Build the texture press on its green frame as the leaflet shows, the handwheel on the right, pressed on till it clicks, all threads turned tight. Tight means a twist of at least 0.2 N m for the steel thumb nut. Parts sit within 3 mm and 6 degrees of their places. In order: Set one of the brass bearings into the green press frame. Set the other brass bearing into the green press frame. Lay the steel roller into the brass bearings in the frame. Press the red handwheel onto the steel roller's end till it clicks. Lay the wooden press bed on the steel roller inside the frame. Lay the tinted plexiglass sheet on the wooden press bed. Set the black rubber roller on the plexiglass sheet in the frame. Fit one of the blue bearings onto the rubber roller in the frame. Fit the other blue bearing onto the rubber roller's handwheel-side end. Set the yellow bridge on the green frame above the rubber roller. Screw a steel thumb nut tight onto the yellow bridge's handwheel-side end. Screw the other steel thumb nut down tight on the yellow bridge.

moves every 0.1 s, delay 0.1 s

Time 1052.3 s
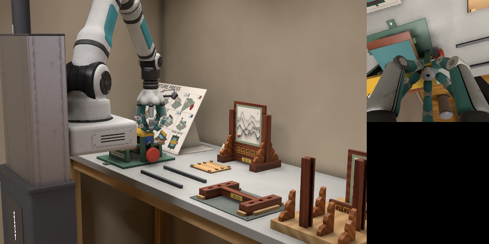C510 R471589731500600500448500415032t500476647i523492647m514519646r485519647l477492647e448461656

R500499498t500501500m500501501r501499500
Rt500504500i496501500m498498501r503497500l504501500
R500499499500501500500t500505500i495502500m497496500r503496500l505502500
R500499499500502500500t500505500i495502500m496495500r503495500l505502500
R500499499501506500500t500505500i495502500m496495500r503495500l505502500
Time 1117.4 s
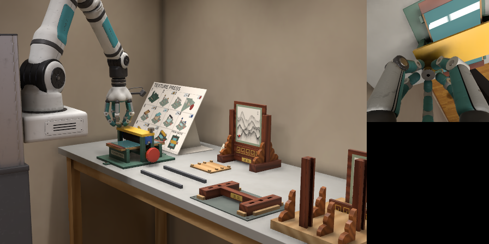C510 R438590759500600500438500421032t500476647i522493646m514519646r486520647l477493647e408457691

Rt500501500r500499500
Rt500504500i497501501m499498501r502496500l504501500
R500499499501501500500t500506500i496501501m498497501r503495500l505502500
R500499499501502500500t500506500i495501500m497496500r503495500l505502500
R500499499500506500500t500506500i494502500m497495500r504495500l505502500
R499499499500524500500t500501499i494502499m497495499r501499499l505502499
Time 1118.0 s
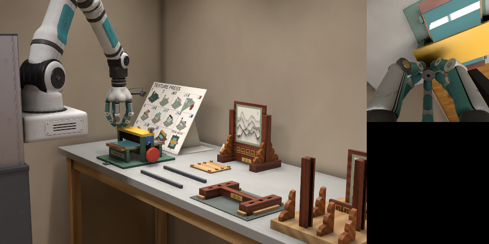C510 R438590759500600501437501422024t500481647i519494647m512517647r488516647l481494647e408457690

R499499498500542500500t500500499i499500499m500499499l506502500
R500500498500550500500t500507497i492503496m495495496r504493496l505501497
R500499499500551500500t500513494i485506491m490489492r509486492l513504492
R499499498500552500500t500518491i478509486m486483488r513480487l520506486
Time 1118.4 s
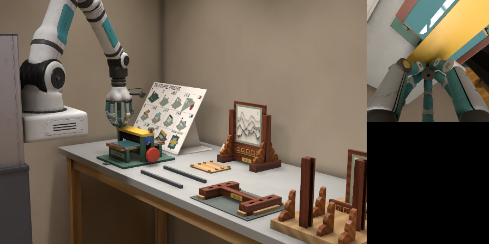C510 R438590759500600500404500472022t500482647i518493647m512515647r489516647l484495647e408457691

R499499498500552500500i478509485m486482487r514480486l521505486
R499499499500552500500i479510486l521504487
R499499499500552500500t500517491i479511486m486484488r513481487
R499498499501552500500
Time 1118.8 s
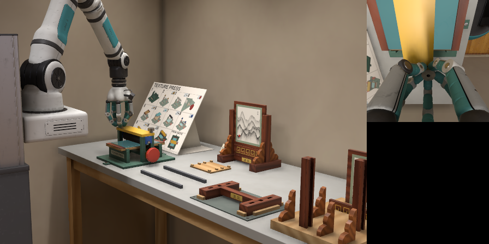C510 R438590759501600500408501539019t500483647i516492647m512514646r490514647l484496646e408457691

R499498499501552500500
R498499499500552501500
R498499499500553501500i479512487r514482487l521503487
R499498500500554500500
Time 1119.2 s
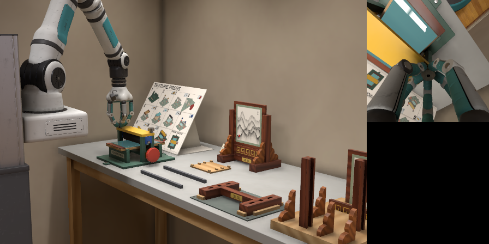C510 R438590759500600500470500595019t500483647i516493647m511514646r489514647l484496646e408457691

R499499500500554500500
R499499500501554500500i480512486l522502487
R499499500501554500500
R499499500501554500500
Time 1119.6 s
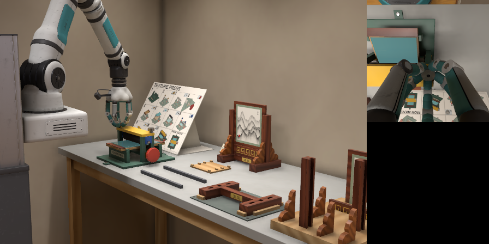C510 R438590758500600500547500588019t500483647i516493647m511514646r489514647l484496646e408457691

R499499500500554500500
R499499500500554500500
R500499500501553500500
R500499500501552500500
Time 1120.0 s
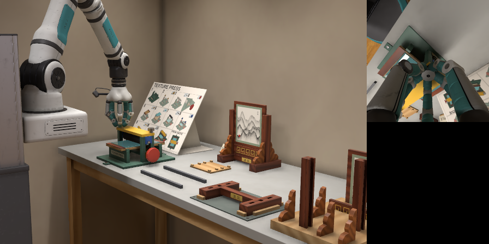C510 R437590758500600499593500537020t500483647i516494647m511515646r489514647l484496646e408457691

R500499500501552500500
R500499500500552500500
R500499500500552500500
R500499500501552500500
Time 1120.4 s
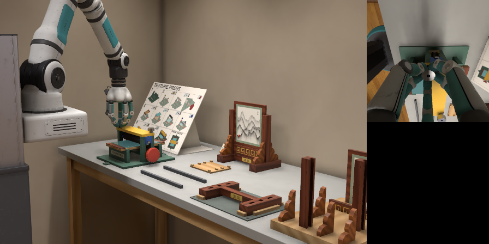C510 R437590759500600500592500461020t500483647i516494647m511515646r489514647l484496646e408457691

R500499499501552500500
R500499499500552500500i480512486r516482486l522502486
R500499499500552500500
R500499499500552500500
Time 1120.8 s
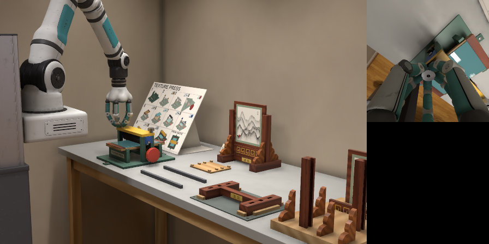C510 R437590759500600500539500408020t500484647i516494647m511515647r489514647l484496646e408457691

R500499499500542500500
R500499499500522500500
hold
hold
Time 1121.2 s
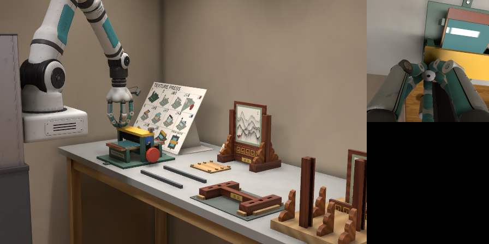C510 R438590759500600500483500401020t500484647i516494647m511515647r489515647l484496646e408457691

Rt500513493i483509490m489486491r513485490l518502490
Rt500505498i493504497m496494497r505494497l507501497
R500499498500498500500t500499500i501500500m500500499r500500499l499500500
R500499498500493500500m500500499r500500499
R500499498501476500500t500500499m500500499r500500499
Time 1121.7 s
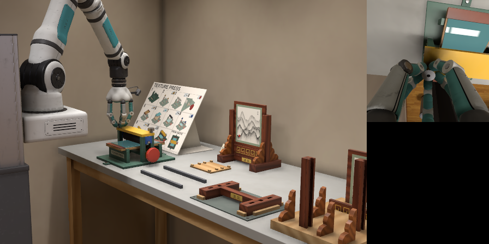C510 R438590759500600500484500401022t500482648i517494648m512516647r489516648l483496647e408457691

R500499499501459500500t500500499i500500499m501500500r500501500l500500499
R500499499500450500500t500498499i502499499m502502500r499502500l498499499
R499499499500448499500t500494499i506498499m504505499r497505499l494498499
R499499498500448500500i505499500m504504500r498503499l494498500
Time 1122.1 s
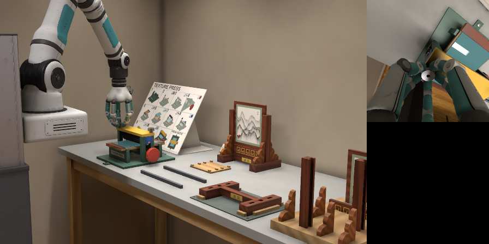C510 R438590759500600500535500406026t500481647i518494647m512518647r487517648l482494647e408457691

R500499498500448500500t500497500m502502500
R500499499500448500500i501500500m500499500l499499500
R500499499500448500500m499499500l501500500
R500499499500448500500m499499500r501500500
